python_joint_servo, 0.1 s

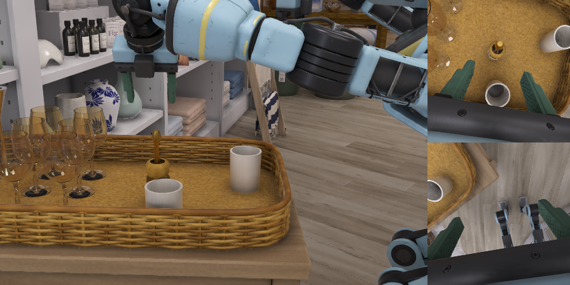R joints 157 0 -85 74 -63 102 -101, 469 63 310, 0 0 -100, 0 -100 0, 110. L joints -26 121 77 55 121 -95 114, 606 489 258, 19 -42 -89, -91 -41 0, 68. Torso joints 229. Camera 93 1291 483, 41 -86 -32, -90 -43 1
right.servo_j([2.740, 0.004, -1.483, 1.299, -1.091, 1.779, -1.771])
right.gripper.move(0.110)
left.servo_j([-0.454, 2.116, 1.342, 0.958, 2.114, -1.660, 1.996])
left.gripper.move(0.068)
torso.move(0.229)

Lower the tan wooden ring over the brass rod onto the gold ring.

finish()
